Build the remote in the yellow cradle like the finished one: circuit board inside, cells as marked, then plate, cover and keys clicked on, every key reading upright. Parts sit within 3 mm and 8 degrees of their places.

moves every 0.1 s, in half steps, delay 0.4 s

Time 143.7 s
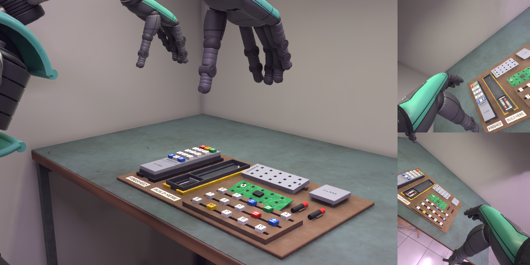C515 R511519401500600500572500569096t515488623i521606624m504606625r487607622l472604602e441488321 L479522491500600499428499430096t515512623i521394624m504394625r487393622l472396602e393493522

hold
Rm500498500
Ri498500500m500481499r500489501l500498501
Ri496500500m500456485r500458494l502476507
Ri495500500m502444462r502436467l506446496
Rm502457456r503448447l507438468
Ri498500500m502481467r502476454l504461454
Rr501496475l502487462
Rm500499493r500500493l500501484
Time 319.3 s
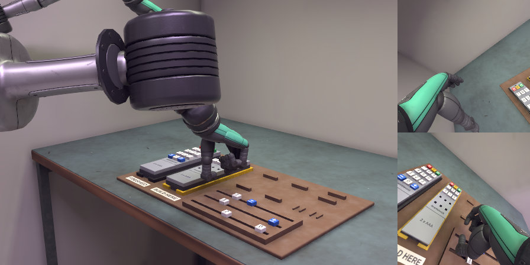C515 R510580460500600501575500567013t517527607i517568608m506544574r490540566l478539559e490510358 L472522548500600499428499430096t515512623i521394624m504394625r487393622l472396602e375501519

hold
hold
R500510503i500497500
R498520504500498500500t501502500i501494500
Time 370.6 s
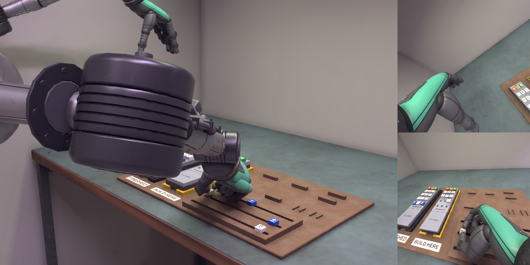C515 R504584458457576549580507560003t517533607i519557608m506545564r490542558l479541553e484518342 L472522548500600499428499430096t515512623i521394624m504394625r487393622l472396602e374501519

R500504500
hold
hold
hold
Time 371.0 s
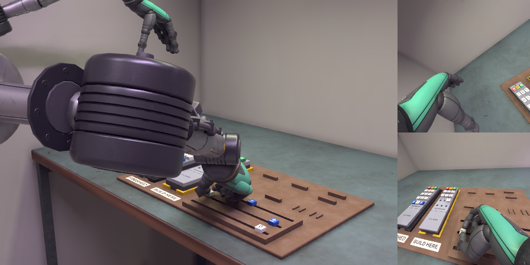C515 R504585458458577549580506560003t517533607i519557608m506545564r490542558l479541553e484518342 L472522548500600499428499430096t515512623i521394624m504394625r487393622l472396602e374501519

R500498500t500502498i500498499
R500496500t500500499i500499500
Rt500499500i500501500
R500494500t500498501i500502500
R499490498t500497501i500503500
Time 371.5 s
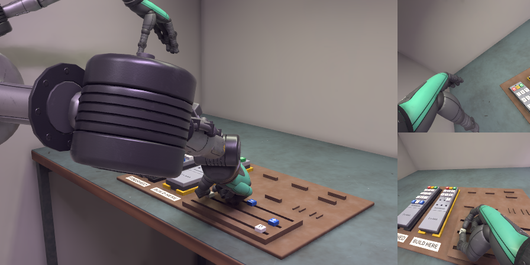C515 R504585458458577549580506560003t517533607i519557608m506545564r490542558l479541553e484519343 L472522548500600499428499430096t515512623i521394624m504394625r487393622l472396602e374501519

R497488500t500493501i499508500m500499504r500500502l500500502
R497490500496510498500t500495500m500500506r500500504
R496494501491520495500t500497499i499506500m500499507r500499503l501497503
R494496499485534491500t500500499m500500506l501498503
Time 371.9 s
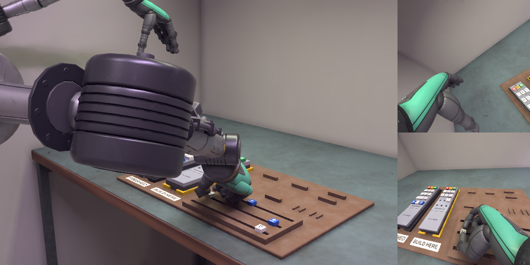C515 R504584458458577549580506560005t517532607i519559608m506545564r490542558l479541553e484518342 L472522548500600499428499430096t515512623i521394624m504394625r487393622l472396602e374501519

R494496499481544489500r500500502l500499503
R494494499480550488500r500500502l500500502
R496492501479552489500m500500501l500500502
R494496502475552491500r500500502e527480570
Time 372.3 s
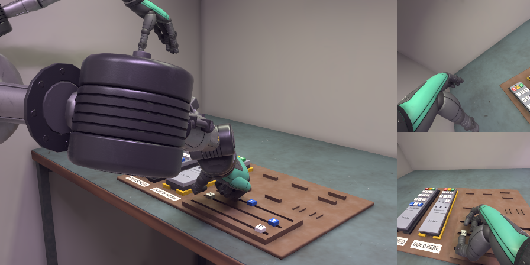C515 R504583458464580549585507552014t517526607i518566608m506544571r490541561l479539555e484518342 L472522548500600499428499430096t515512623i521394624m504394625r487393622l472396602e374501519

R494496502475552494500r500500502l500500502
R496498501473552495500
R496498501474552500500r500500502
R494500499474552503500r500499501
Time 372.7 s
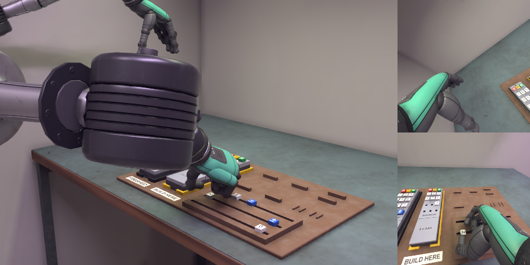C515 R504582457487588545598505518014t517527607i518567608m506544574r490541563l479539558e488517350 L472522548500600499428499430096t515512623i521394624m504394625r487393622l472396602e375501519

R494500499474552505500
R496502501473552508500
R497502502473552511500e495494588
R497502502476550511500
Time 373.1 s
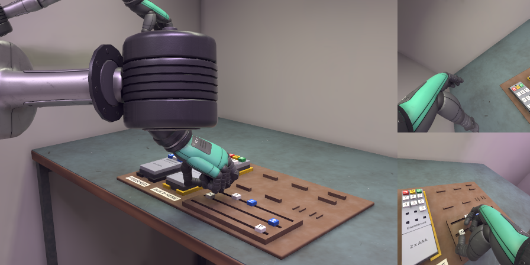C515 R504582457503595531598503481014t517527607i518567608m506544574r490541565l478539560e492513368 L472522548500600499428499430096t515512623i521394624m504394625r487393622l472396602e375501519

R498502501479548512500
R497504500483540511500
R500502500487528510500
R500500500494516505500
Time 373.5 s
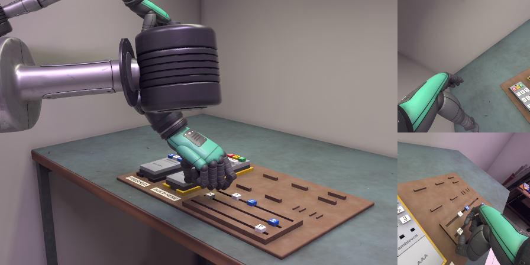C515 R503582457506599512584502446014t517527607i518567608m506544574r490540566l478539560e491513385 L472522548500600499428499430096t515512623i521394624m504394625r487393622l472396602e374500519

hold
R500498500500500500500
R500500500
hold
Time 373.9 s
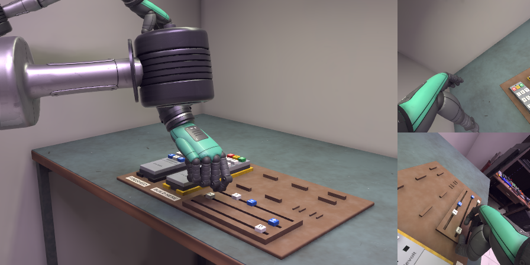C515 R503583456500600501567500426014t517527607i518567608m506544574r490540566l478539560e490515393 L472522548500600499428499430096t515512623i521394624m504394625r487393622l472396602e374500519

R504508502500498500500
R508516504500496500500
R507520502
R503516500
hold
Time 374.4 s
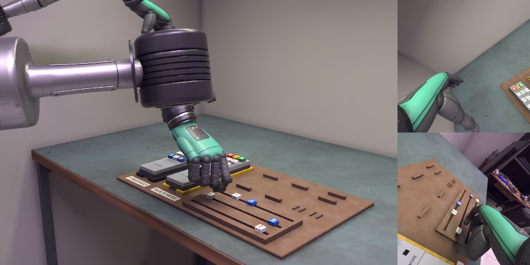C515 R503583456500600500567500425014t517527607i518567608m506544574r490540566l478539560e490515394 L472522548500600499428499430096t515512623i521394624m504394625r487393622l472396602e374500519

hold
hold
Rt500505500i500495500
hold
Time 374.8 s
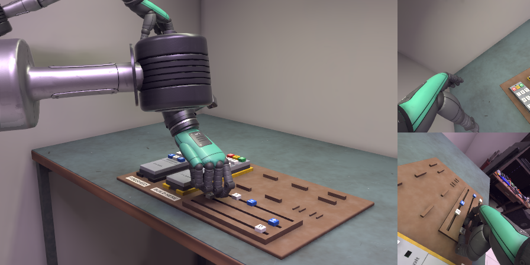C515 R504586457500600500568500427014t517527607i518567608m506544574r490540566l478539560e490517394 L472522548500600499428499430096t515512623i521394624m504394625r487393622l472396602e374500519

Ri500495500
Ri501494500
Rt501501500i501494500
Rt501502500i501494500
Rt500503500i500494500
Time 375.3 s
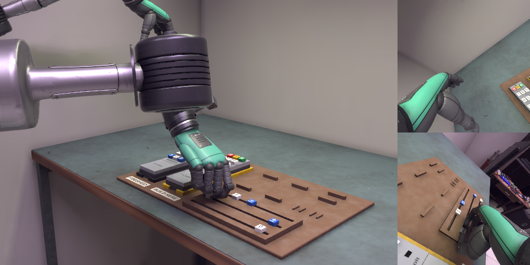C515 R504586457500600500568500427008t517531607i518563608m506544574r490540566l478539560e490517394 L472522548500600499428499430096t515512623i521394624m504394625r487393622l472396602e374500519

Ri500497500
Rt500501498i501497498l501500499
Rt500503497i501496496m500500497r500500497l501500497
hold
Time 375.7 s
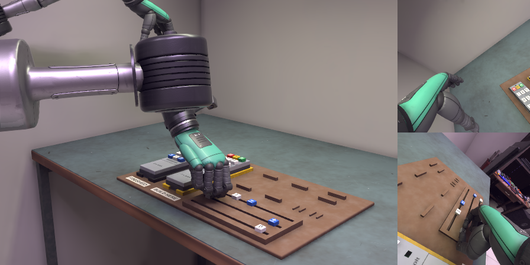C515 R504586457500600500568500427003t518532607i519557609m506544574r490540566l478539560e490517394 L472522548500600499428499430096t515512623i521394624m504394625r487393622l472396602e374500519

Rt500505498i501494497m500500497r500500497
Rm500500497r500500497l501500497
hold
Rm500500497r500500497
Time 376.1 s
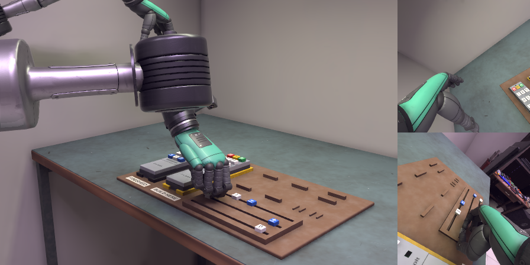C515 R504586457500600500568500427003t518532607i519557608m506544573r490540564l479539558e490517394 L472522548500600499428499430096t515512623i521394624m504394625r487393622l472396602e374500519

R500494500m500500497l500501498
R500482500
R500470503500494500500m500500497r499501498e500480497
R499464506500482500500
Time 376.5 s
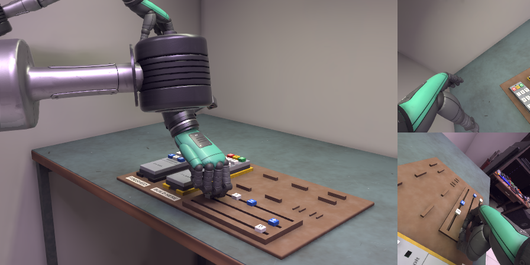C515 R504586457500600500568500427003t518533607i519557609m506544569r491540561l480539555e490517394 L472522548500600499428499430096t515512623i521394624m504394625r487393622l472396602e374500519

R501466517500464500500m500501498l500501499
R503472536500450500500
R504482548500442500500r500502499l500501499
R503492549500440500500e498486501
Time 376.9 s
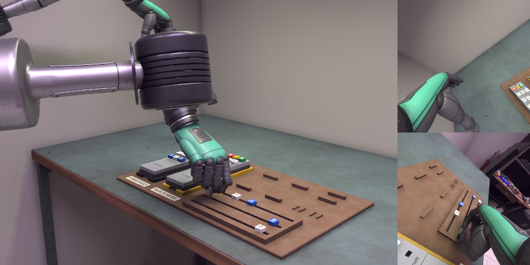C515 R504582457500600500570500429003t518533607i519557609m506544566r490540559l479540553e490513393 L472522548500600499428499430096t515512623i521394624m504394625r487393622l472396602e375501519

R503498549502438499500e499486496
R503498546502438499500
R502498544502438499500
R502500544502438499500
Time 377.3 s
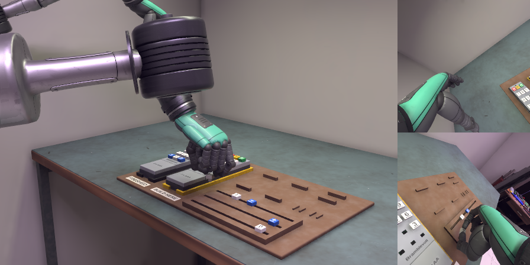C515 R505577465499600500591500458003t518533607i519557609m506545564r490541558l479541552e490510393 L472522548500600499428499430096t515512623i521394624m504394625r487393622l472396602e375501519

R503500546503438500500
R504500548501438502500e503500488
R506500549501438502500e501496494
R505500552502440499500
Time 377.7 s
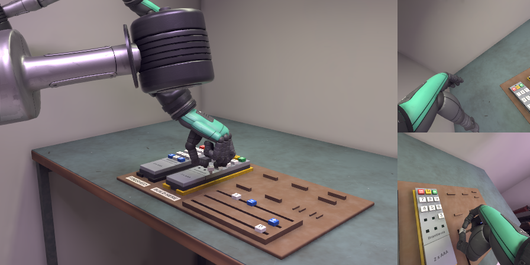C515 R506577474500600499600500501003t518533607i519557609m506545564r490542557l478541552e490509391 L472522548500600499428499430096t515512623i521394624m504394625r487393622l472396602e374500519

R503504549503446500500
R503514539503456500500
R503514526503472500500
hold
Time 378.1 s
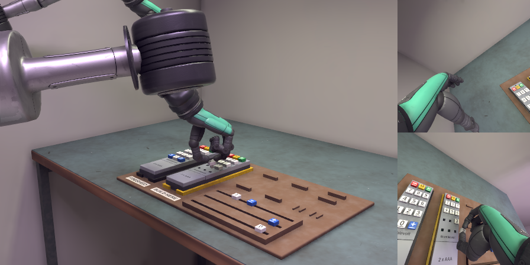C515 R507577484500600499590501544003t518533607i519557609m506545564r490542557l478541552e490509390 L472522548500600499428499430096t515512623i521394624m504394625r487393622l472396602e374500519

hold
R499500498500500500500
hold
R500500500
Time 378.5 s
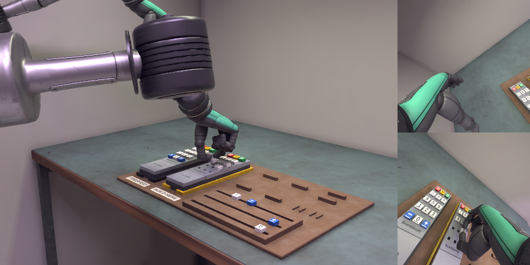C515 R507579492500600500575500567003t518533607i519557609m506545564r490542557l478541552e490512392 L472522548500600499428499430096t515512623i521394624m504394625r487393622l472396602e374500519

hold
R500500500
R498502501
R498506501
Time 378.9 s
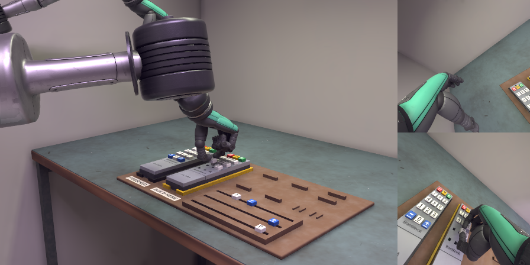C515 R507579492500600500574500567003t518533607i519557609m506545564r490542557l478541552e490512392 L472522548500600499428499430096t515512623i521394624m504394625r487393622l472396602e374500519

R500508500
R500506500
R500502500
hold
hold
